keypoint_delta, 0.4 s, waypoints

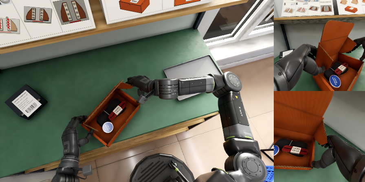R 3 711 288, -26 96 -13, -59 -5 81, 71, tips 17 5 124, 21 90 126, 4 91 125, -13 91 122, -27 92 108. L -179 672 132, 37 66 65, 49 45 -74, 42, tips 15 -20 124, 21 -80 125, 4 -75 125, -12 -71 122, -27 -73 109. Base. Camera 1652, 3 92 39, 100 -3 0

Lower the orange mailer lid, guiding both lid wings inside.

R500516496502501501497498508t496496500i500500500m500500500r500500500l500502500 L487498504500498499503506493t500501500i500503500m500501500r500497500l500497500 B500500500
